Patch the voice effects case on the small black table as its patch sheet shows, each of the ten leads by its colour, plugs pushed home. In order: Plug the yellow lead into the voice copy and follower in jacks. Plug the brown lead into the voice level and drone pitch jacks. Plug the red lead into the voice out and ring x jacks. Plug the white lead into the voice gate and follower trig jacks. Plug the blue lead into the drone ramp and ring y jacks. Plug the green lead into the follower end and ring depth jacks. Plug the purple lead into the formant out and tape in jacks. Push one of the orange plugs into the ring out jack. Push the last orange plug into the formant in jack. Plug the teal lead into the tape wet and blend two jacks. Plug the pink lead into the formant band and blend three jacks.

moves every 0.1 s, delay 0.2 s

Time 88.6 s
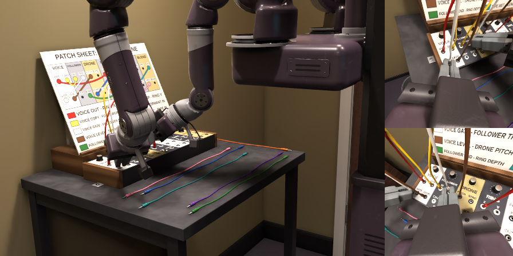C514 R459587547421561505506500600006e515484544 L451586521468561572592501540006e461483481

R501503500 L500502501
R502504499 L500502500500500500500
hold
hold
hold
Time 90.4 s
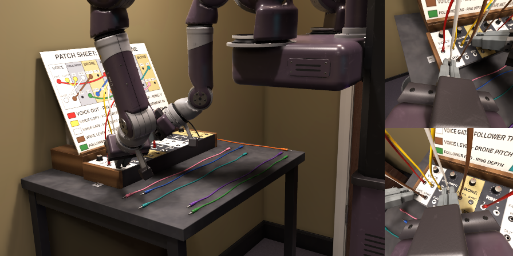C514 R458587547421561505507500600006e515484543 L451587521468561572592501540006e461484481

R500500500
R499500501
R501500503
R502499503
R504499502
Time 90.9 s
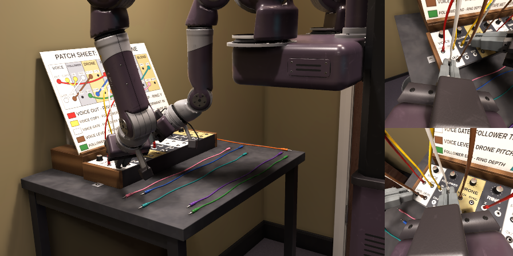C514 R458588547421561505507500600006e515484544 L451587521468561572592501540006e461484481

R505499501
R505499500
R504500498
R502500497
R501500498
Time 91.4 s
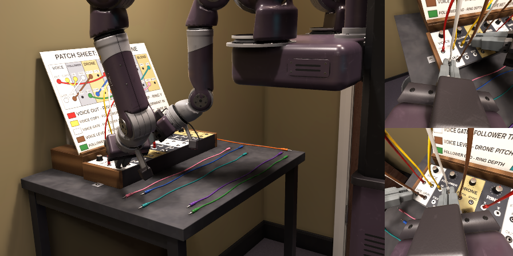C514 R458588547420560505507500600006e515484543 L451587521468561572592500540006e461484481

R501501500
R502502501
hold
hold
R502500501
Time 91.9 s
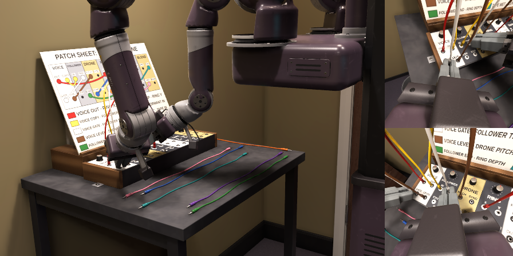C514 R458588547420560505507500600006e515485543 L451587521468561572592501540006e461484481

hold
hold
hold
R501499500
R501499499
R501499497
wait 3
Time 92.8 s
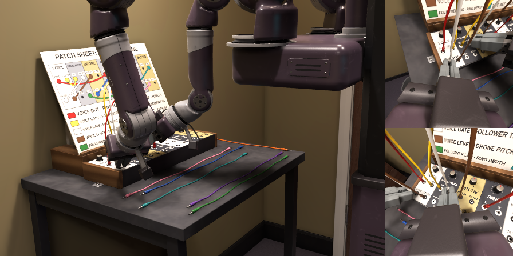C514 R458588547421560506508500600006e515484542 L451587521468561572592501540006e461483481

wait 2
R501500499 L501500500498500499500
R501500501 L501501500496500498500
R502501501499499498500 L502500499490500496500
R503502501499500495500 L502500498485500494500
R503501501500500490500 L502499499483500492500
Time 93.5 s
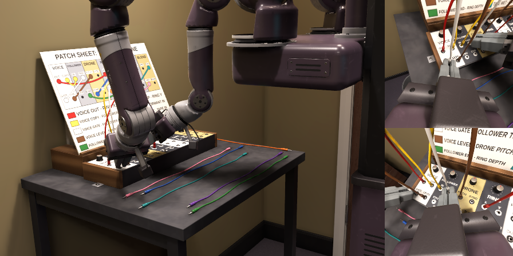C514 R458588547421561505507500600006e515484543 L450587521469565570592501540006e462480484

R504501501500500485500 L502497499483500492500
R505500501499500482500 L502497498483500493500
R506500501499500482500 L502497498483500493500
R505499501500500483500 L502497498483499493500
R504497500500500484500 L502497499484499493500
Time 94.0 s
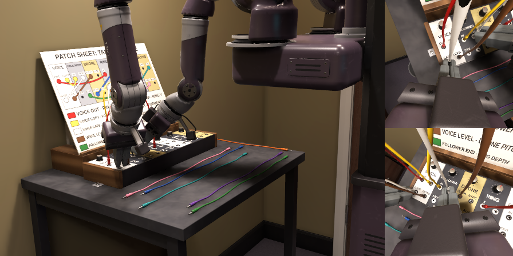C514 R459589547437578503506501600006e514476544 L451587521480587545592500540006e466467495

R504497500500501484500 L502497499490500496500
R504497501499501484500
R503497500499500490500
hold
hold
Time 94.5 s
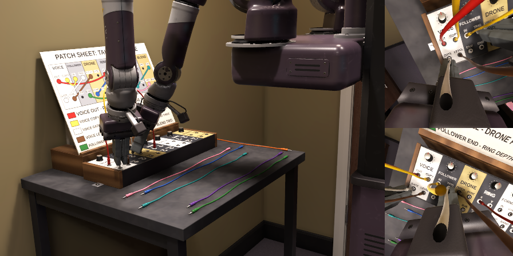C514 R460588547464593502507501600006e513472544 L451586520487595528592501540006e468463499

hold
hold
hold
R502499500501500505500 L501499500
R503500500501500509500 L502500500
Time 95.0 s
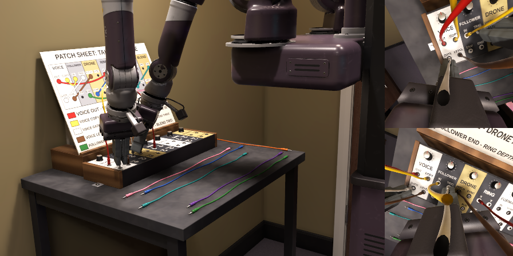C514 R460588547464593502507501600006e513472544 L451586520487595528592501540006e468463499

R502503500 L502503500499500500500
R502507500 L502506500498500499500
R502510500500500497500 L502507499498500499500
R503512500 L502508499498500499500
R504514500499500499500 L502508498499500499500
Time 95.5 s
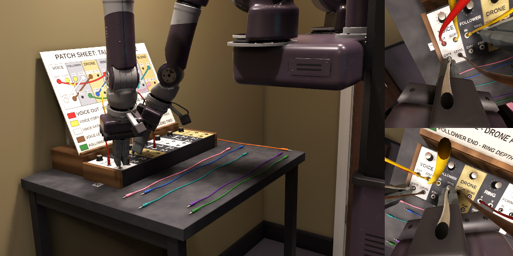C514 R460589547456590503507500600006e513473544 L451587520486595527591502540006e468464500

R505513500499500501500 L502508498501500500500
R505508500500500498500
R505507500 L502504499498500499500
R504503500500500496500 L501502499
R503499500 L501500500
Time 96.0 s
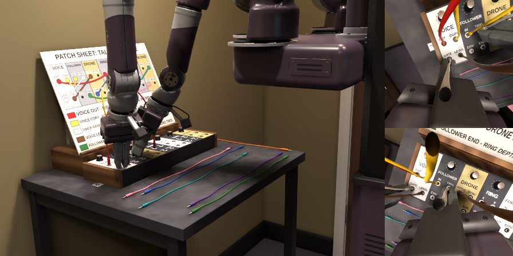C514 R460590547455589503507500600005e513475544 L451588520486595528592501540006e468465500

hold
R503498500 L501500500499500500500
hold
hold
R502499500500500500510 L501500500500500500510
